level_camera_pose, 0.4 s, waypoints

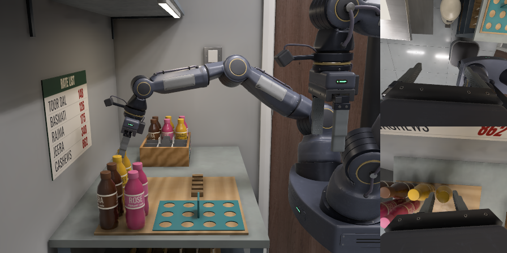R -229 345 1143, -34 94 -5, -13 1 99, 45. L 250 174 654, 0 100 0, 5 0 100, 110. Base. Camera 510, 0 23 97, 100 2 0
R443586536466594495487501599045 L563543414500600500505500600110 B500500500

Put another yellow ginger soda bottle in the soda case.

R443586536466594496488500599024 L562543414
